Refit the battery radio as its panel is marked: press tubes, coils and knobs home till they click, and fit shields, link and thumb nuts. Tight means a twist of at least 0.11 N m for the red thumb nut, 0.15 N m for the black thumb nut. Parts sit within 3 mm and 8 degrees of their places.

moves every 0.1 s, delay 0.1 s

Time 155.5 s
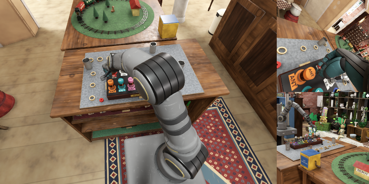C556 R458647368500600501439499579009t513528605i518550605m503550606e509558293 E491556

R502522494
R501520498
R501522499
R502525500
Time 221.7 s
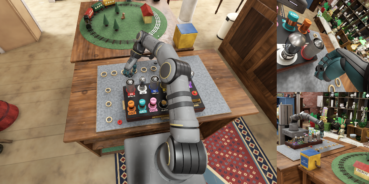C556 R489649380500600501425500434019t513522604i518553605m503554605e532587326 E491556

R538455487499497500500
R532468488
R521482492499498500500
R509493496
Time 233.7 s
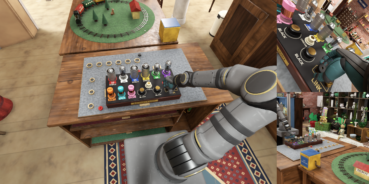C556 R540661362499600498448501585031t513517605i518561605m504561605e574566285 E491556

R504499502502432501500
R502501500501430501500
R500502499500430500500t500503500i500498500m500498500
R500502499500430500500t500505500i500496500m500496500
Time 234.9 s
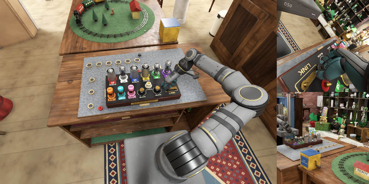C556 R541661362500600500402500481020t512524604i518557605m503557605e586595298 E491556

R499501500500569500500m500496499
R499501501500570501500t502510498i500494499
R499501501500570501500t502511497m500496499
R499502501500571501500
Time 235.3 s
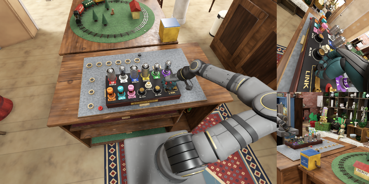C556 R540661362501600499417501555019t512524604i518556605m503555605e585579285 E491556

R499503500500569501500
R500502501501559500500
R500501501501547500500
R500501502501537500500
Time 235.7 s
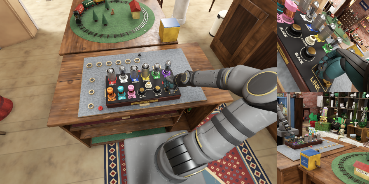C556 R540661362499600499472501596018t512525604i518556605m503556605e561558287 E491556

R500501502501533500500
R500501502501532499500i499493498e440487506
R500500503501531499500
R501500503500531499500
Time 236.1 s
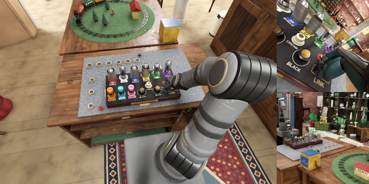C556 R541661362499600500508500600018t513525604i518556605m503555605e542552290 E491556

R501500502500531500500e461498502
R501501502501532500500
R501501502501537499500
R501502502500543499500
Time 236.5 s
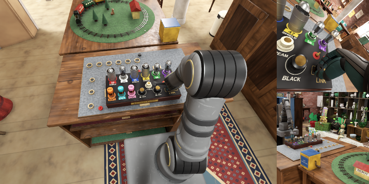C556 R541660363499600501544499590019t513523605i518555605m503554605e531552291 E491556

R501502501499551500500
R501503501499559501500t502513497i499496499m500499500
R501503500499565501500i499497499
R500503500499569500500
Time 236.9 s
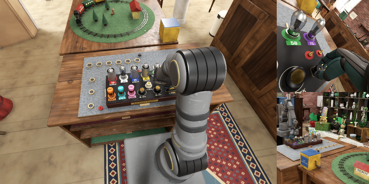C556 R541661363500600502588499547019t513521605i518554605m503553605e526555297 E491556

R500503500499570500500
R500503500499570500500
R500503500499566501500t501508498i500498499
R500503500499556501500t500501500i500499500e508525528
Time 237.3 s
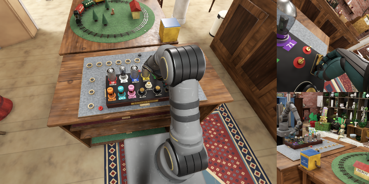C556 R541661362501600501596500471019t513522605i517555605m503553605e524564308 E491556

R501502500500542501500t500499500i500501500m500501500
R501502501500524500500t500498500m500502500e511511512
R500502501500511500500t500498500i500502500m500503500
Rt501498500i500503500m500503500
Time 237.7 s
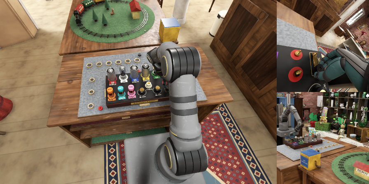C556 R541661362500600500579500438023t513519605i518556605m503555605e526569314 E491556

Rt500496499i500506500m500506500
Ri500504500
Rt500498499m500504500
R501501500500499500500
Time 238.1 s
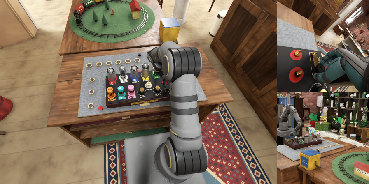C556 R541661362500600500578500438032t513516604i518561605m503561605e527569314 E491556

R501501500500491500500t500501500
R501501500500480500500
R500501501500462500500i500501500
R500501501500447500500
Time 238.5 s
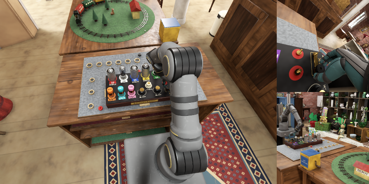C556 R541661363500600500589500453032t513517604i518561605m503561605e526566312 E491556

R500501501500436500500
R499501500500431500500
R499501500500430500500
R499501500500430500500
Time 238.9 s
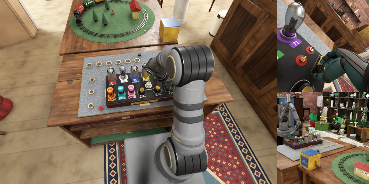C556 R541661363500600501597500526032t513517604i518562605m503561605e527558301 E491556

R499501500500434500500
R499501500500438500500
R498502499500444500500
R498502498500452500500
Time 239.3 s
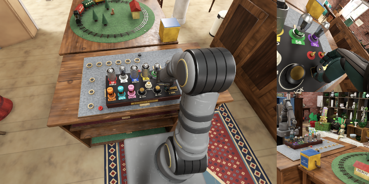C556 R541660364500600501555499583032t513517604i518562605m503561605e531553292 E491556

R499503497499460500500e523496490
R500504497499464500500
R501504498499466500500
R501503499499465500500
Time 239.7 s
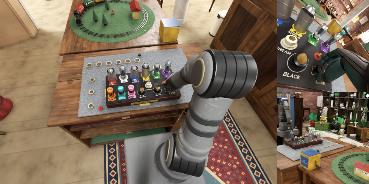C556 R540661363500600500515500599032t513517604i518562605m503561605e540552290 E491556

R501501500500465500500
R501500501500465500500
R501499502501462501500
R501499503501453501500
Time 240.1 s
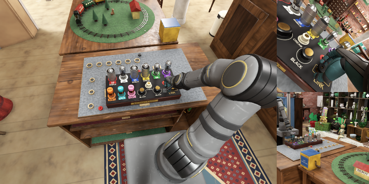C556 R540662362500600498475501597032t513517604i518562605m503561605e558557288 E491556

R502498503501442501500e578551487
R504498503502435501500
R503499502502431501500
R502501500501430501500
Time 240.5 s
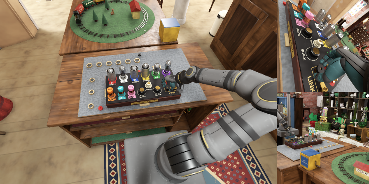C556 R540661363500600500419500559032t513517604i518562605m503561605e582574286 E491556

R501502499500430500500t500503500i500498500m500497500
R501503499499430500500t500504500i500497500m500495500
R501503499499432500500t500504500i500497500
R500502499499441500500t499504500i500496500m500495500
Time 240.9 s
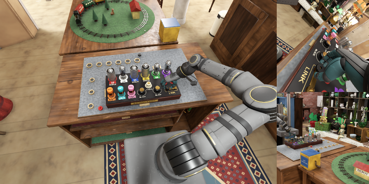C556 R541661363500600501401500484025t513520604i518559605m503557605e585590298 E491556

R499501499499457500500m500495500
R499501500499485500500t500503500i500497500m500495500
R500501500499512500500t500499500i500496500m500501500
R500501500500538499500
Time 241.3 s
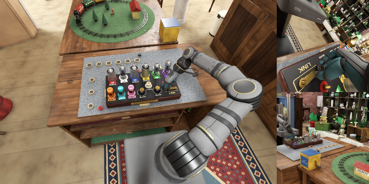C556 R541661362499600500410499456021t513522604i518556605m503554606e582593304 E491556

R500501500500556499500t500503499i500499500m501498499
R500501500500566500500t500508499i500497499m501495499
R500501500500570501500t501512497i500495498m500494498
R499501500500571501500m500495499
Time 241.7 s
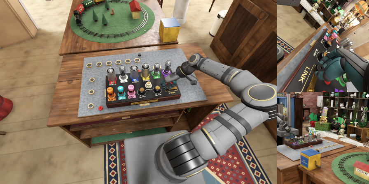C556 R540661363500600500402501520019t512523604i518556605m504554605e585583291 E491556

R499501500500571501500i499494499
R499502500500571500500
R499502500500568500500
R500502500500559500500
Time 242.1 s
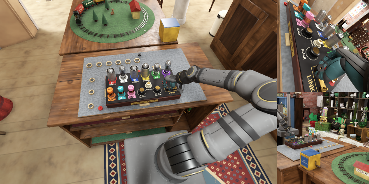C556 R540661363500600499446501584018t511523604i518555605m503554606e572564286 E491556

R500502501501550500500
R500502501501543500500
R500501501501539499500e433481508
R500500501501538499500
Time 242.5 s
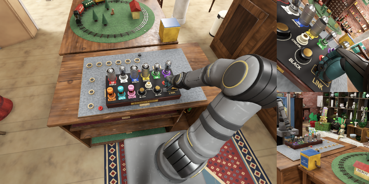C556 R540661363499600500497500600018t511523604i517555605m503554606e548554289 E491556

R501500502500537500500t503510498i500495498m500495498
R500501502500537500500e461497503
R501501502500542500500
R501502501500550499500
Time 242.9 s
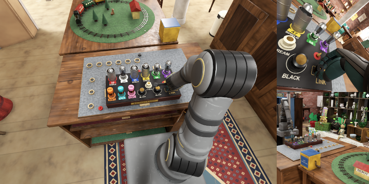C556 R541661363499600501539499592019t512521605i518554604m503552605e535552291 E491556

R500502500499559500500t503512497i500497499m500498499
R500503500499565500500
R499503500499568501500i500498500
R499503500499569501500t502513497
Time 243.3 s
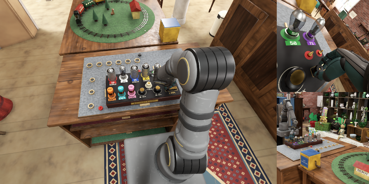C556 R541661363500600502589499545019t513521605i518553604m503552605e530556298 E491556

R499503500499570501500
R499503500499570501500t502513497
R499503501499565500500t501507499i500499500m500499500
R499503501499555500500t501500500i500499500m500499500
